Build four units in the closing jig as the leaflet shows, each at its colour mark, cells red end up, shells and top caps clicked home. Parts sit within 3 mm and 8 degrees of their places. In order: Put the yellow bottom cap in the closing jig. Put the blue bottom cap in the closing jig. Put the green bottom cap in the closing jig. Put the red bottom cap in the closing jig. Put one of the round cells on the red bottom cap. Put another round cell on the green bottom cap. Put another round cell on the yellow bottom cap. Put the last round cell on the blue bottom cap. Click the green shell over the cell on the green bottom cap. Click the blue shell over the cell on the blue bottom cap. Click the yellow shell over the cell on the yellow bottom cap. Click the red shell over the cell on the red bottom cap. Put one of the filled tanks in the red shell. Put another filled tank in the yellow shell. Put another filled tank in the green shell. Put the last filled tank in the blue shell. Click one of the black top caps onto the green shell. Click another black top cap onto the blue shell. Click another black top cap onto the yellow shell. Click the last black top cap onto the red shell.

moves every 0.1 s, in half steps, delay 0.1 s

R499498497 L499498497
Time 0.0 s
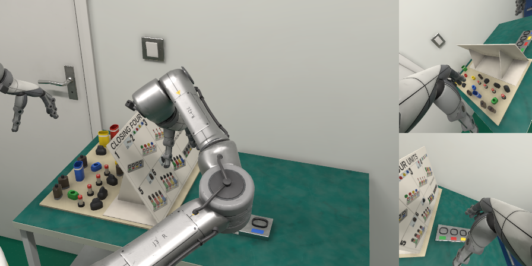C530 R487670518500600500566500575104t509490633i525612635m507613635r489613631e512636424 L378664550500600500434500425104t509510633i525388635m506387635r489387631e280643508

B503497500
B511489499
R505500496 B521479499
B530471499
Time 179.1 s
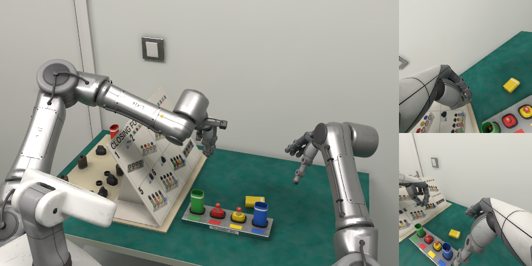C530 R563677516447584510508493599104t509490633i525612635m506613635r489613631e572673406 L505686546500600502473502404000t518454634i525442635m507446635r489456565e408622524

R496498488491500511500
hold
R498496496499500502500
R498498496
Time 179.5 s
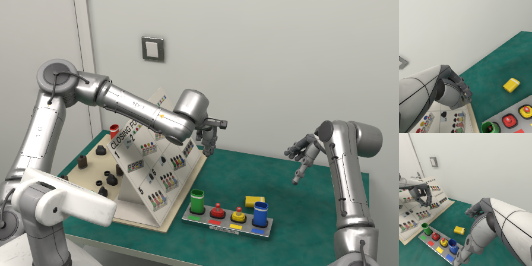C530 R562677514441581505508499600104t509490633i525612635m506613635r489613631e572673407 L505686546500600502473502404000t518454634i525442635m507446635r489456565e408622524

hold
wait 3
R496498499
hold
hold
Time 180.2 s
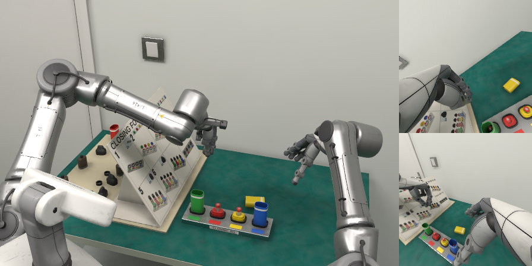C530 R562677514441581505508500600104t509490633i525612635m506613635r489613631e572673407 L505686546500600502473502404000t518454634i525442635m507446635r489456565e408622524

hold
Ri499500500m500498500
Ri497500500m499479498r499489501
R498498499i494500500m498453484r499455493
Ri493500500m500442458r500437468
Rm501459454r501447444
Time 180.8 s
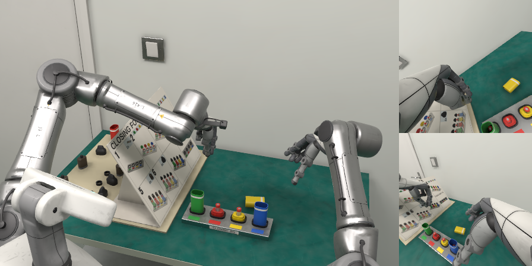C530 R562677514441581505508500600094t509490633i522612635m505588632r488595632e572673407 L505686546500600502473502404000t518454634i525442635m507446635r489456565e408622524

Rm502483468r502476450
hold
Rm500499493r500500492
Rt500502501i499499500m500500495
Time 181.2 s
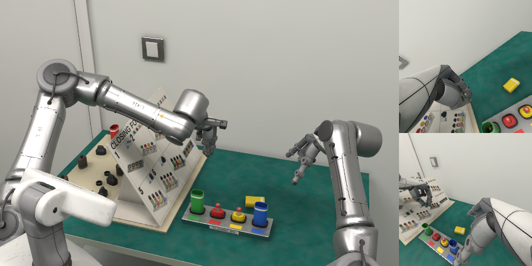C530 R562677514441581505508500600073t509490633i517611635m507547586r489543574e572673408 L505686546500600502473502404000t518454634i525442635m507446635r489456565e408622524

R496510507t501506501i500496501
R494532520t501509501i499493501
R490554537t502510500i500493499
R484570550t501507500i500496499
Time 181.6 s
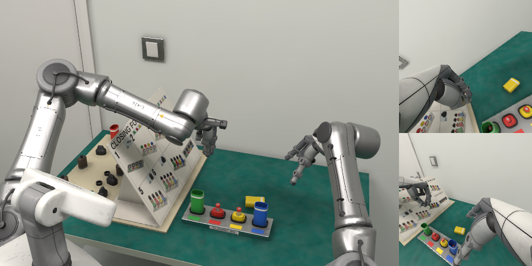C530 R561681516441581505508500600064t509494634i516603637m507547581r489543572e571675409 L505686546500600502473502404000t518454634i525442635m507446635r489456565e408622524

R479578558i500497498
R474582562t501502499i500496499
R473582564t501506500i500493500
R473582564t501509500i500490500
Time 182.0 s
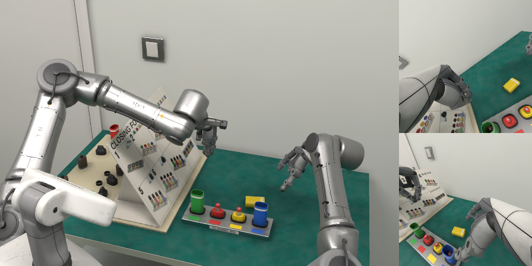C530 R558697529441580505508500600053t511502634i516597635m507547581r489543572e566683419 L505686546500600502473502404000t518454634i525442635m507446635r489456565e408622524

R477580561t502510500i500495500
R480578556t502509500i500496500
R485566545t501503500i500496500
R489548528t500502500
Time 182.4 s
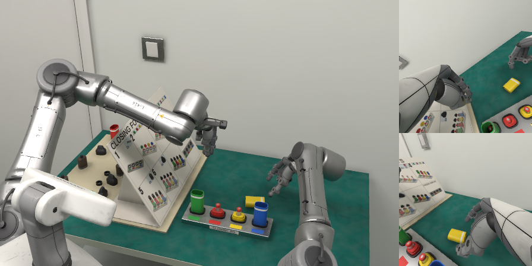C530 R553716543440580504508500600038t512513634i516589636m507547581r489543572e555689432 L505686546500600502473502404000t518454634i525442635m507446635r489456565e408622524

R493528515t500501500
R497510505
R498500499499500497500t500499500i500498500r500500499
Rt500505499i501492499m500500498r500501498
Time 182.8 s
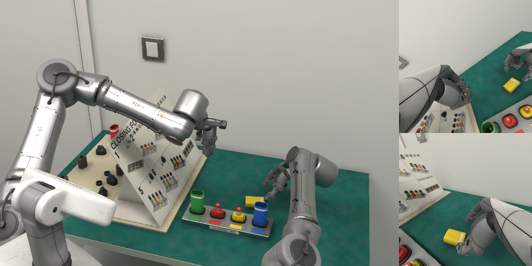C530 R552723548441580505508500600034t513515634i516585636m507547581r489543572e550690438 L505686546500600502473502404000t518454634i525442635m507446635r489456565e408622524

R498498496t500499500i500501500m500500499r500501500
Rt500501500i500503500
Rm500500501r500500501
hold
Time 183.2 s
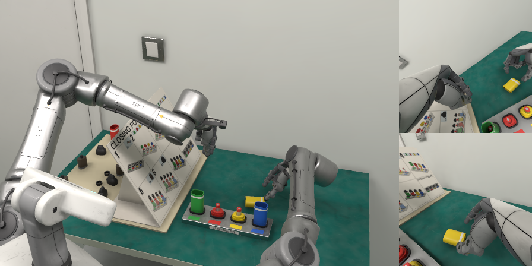C530 R552723548441581504508500600033t513516634i517584635m507547579r489544571e549690438 L505686546500600502473502404000t518454634i525442635m507446635r489456565e408622524

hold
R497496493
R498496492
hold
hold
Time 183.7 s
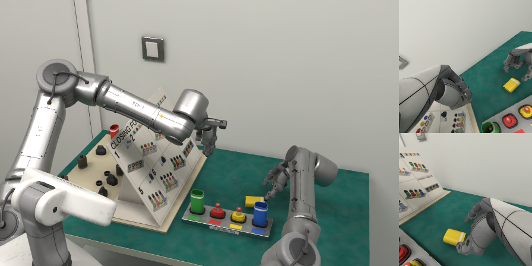C530 R552723548442581504508500600033t513517634i517585635m507547580r489544572e550690438 L505686546500600502473502404000t518454634i525442635m507446635r489456565e408622524

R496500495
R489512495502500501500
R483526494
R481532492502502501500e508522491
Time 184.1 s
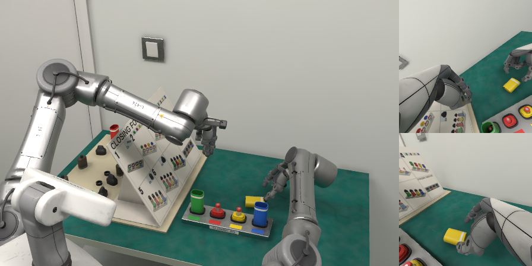C530 R551724547441581505508500600033t513517634i517585635m507547580r489544572e550691437 L505686546500600502473502404000t518454634i525442635m507446635r489456565e408622524

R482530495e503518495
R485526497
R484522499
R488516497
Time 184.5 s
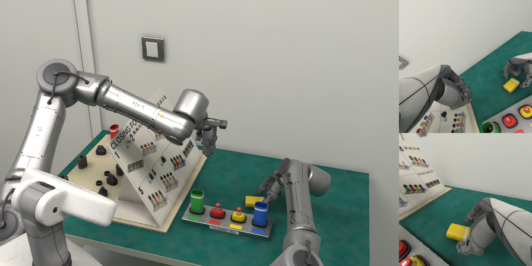C530 R548732547441581506509500600033t513517634i517585635m507547580r489544572e552696434 L505686546500600502473502404000t518454634i525442635m507446635r489456565e408622524

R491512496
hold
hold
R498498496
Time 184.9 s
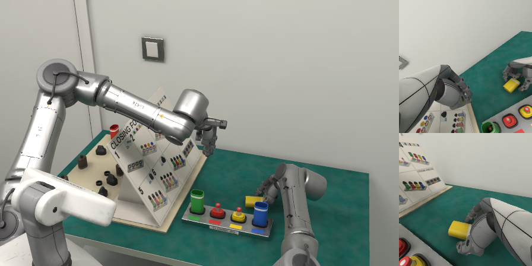C530 R546735547441580506509500600033t513517634i517585635m507547580r489544572e552699434 L505686546500600502473502404000t518454634i525442635m507446635r489456565e408622524

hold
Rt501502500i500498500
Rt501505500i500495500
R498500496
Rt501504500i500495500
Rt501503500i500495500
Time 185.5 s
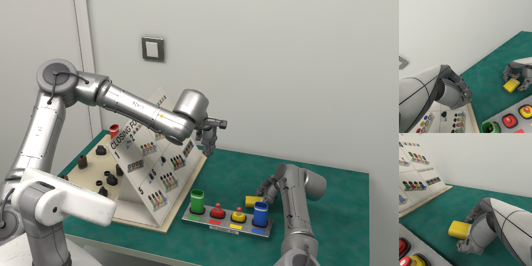C530 R546735547441580506509499600028t514520634i517581635m507547580r489544572e552699434 L505686546500600502473502404000t518454634i525442635m507446635r489456565e408622524

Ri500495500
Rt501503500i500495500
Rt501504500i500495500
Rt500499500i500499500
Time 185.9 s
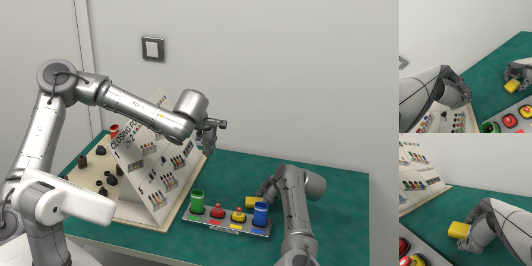C530 R546735547441580506509499600022t514523634i517576636m507547580r489544572e552699434 L505686546500600502473502404000t518454634i525442635m507446635r489456565e408622524

Rt500504499i500495499m500500499r500500499
Rt501508499i501491498m500500497r500500497
Rt501512498i501489497m500500496
Rt501511498r500500497
R499494497t501512498i501489498m500500497r500500497
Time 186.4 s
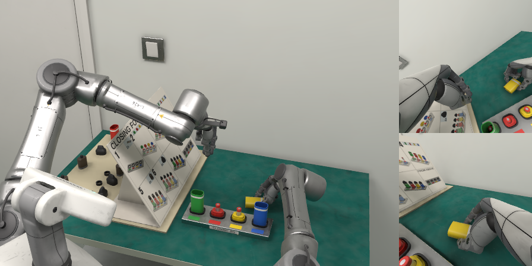C530 R546735547441580506509499600020t514524634i517574635m507547577r489544569e552699434 L505686546500600502473502404000t518454634i525442635m507446635r489456565e408622524

R499482497t501512498i501489498m500500497r500500497
R498470496t501512498m500500497r500500497
R498464496t501512497m500500497r500501497
R499464494t500512497m500500497r500501497
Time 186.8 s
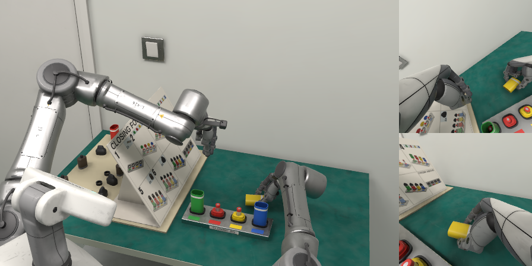C530 R546732548441581506509499600020t514525634i517574635m507547574r489544566e552697434 L505686546500600502473502404000t518454634i525442635m507446635r489456565e408622524

R498464496t500512497m500500497r500501497
R498462496t500511498m500500497r500501497
R499462497t500511498m500501497
R500464493t500511498r500501499
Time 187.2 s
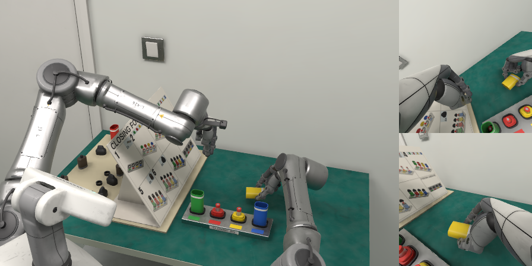C530 R545724547441581506509499600020t514525634i516575635m507547570r489545562e553694434 L505686546500600502473502404000t518454634i525442635m507446635r489456565e408622524

R499460480498502492500t500511498m500501499
R497454465498506482500t500511498
R494450451497510475500t500512498e547474447
R493450441497512472500t500512498e547466442
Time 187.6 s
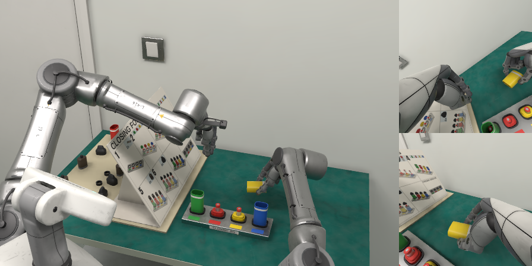C530 R546716544447584506511500599021t514525634i516574635m507548568r489546561e558690429 L505686546500600502473502404000t518454634i525442635m507446635r489456565e408622524

R492452440495514471500t500512498
R488458445494516470500t500511498
R485462450492516468500t500511497
R484464451491516470500t500512497
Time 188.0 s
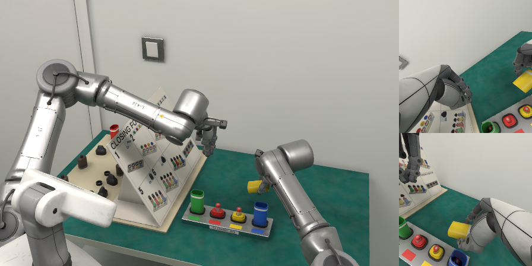C530 R545707532468594508522499597020t514525634i516574635m507548568r489546561e567682417 L505686546500600502473502404000t518454634i525442635m507446635r489456565e408622524

R479468451489514469500t500512497
R474474452487514468500t500511498
R471478453487514468500t500511498
R469484452486512470500t500511498
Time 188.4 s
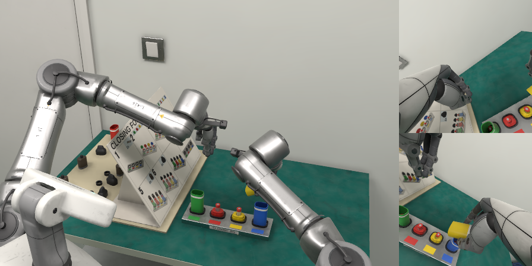C530 R541700521492600504534499594020t514525634i516575635m507548568r489546561e568673414 L505686546500600502473502404000t518454634i525442635m507446635r489456565e408622524

R471490450485510469500t500511498
R474492448483508467500t500512498
R478496445483506467500t500512498
R481500445481504466500t500512498e484460514
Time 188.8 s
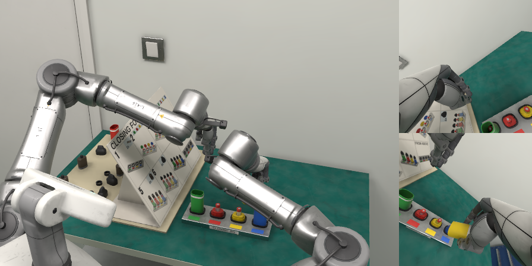C530 R536698510516599495541498591021t514525634i516574635m507548568r489546561e567665415 L505686546500600502473502404000t518454634i525442635m507446635r489456565e408622524

R485508442481504466500t500511498
R485512442481502466500t500511498e483460511
R487524444481500466500t500511498e479448510
R488538452481498466500t499512497e471442515
